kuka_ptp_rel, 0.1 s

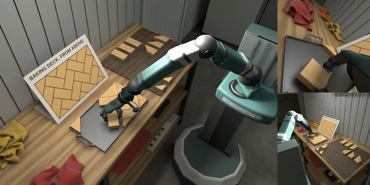R joints 42 48 83 11 -2, 576 -450 50, 0 -2 -100, 75 -66 1, 48, tips 15 15 124, 21 77 125, 4 77 125. Torso joints 639. Base. Camera 1088 93 1114, -52 -39 -76, -62 78 3

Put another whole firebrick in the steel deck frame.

PTP_REL {A1 0.02, A2 0.66, A3 0.07, A4 -0.73, A5 -0.02}
GRIP(33.0)
